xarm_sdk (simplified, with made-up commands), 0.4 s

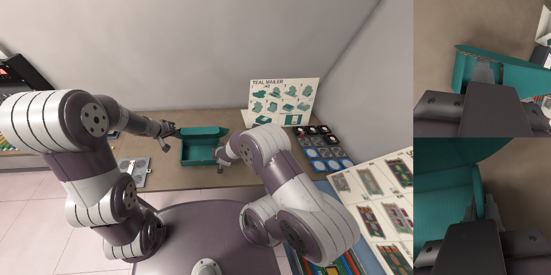R 442 -117 877, 67 -5 -74, -2 -100 4, 14. L 460 103 1018, 46 -42 -78, -1 -88 47, 0. Base. Head -5 52. Camera 12 -6 1542, 62 -5 -79, -9 -100 0
right.set_servo_cartesian([441.8, -116.8, 876.5, 176.7, -41.8, 0.8])
right.set_gripper_position(127)
left.set_servo_cartesian([460.1, 102.6, 1018.4, 148.8, -24.3, 13.5])
left.set_gripper_position(0)
base.move(0.0, 0.0, 0.0)
head.move(-4.9, 52.0)

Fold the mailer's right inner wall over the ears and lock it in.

right.set_servo_cartesian([442.0, -118.5, 872.8, 175.2, -42.5, 2.2])
right.set_gripper_position(89)
left.set_servo_cartesian([517.3, 98.8, 1014.0, 148.8, -24.3, 12.6])
base.move(0.0, -0.1, 0.0)
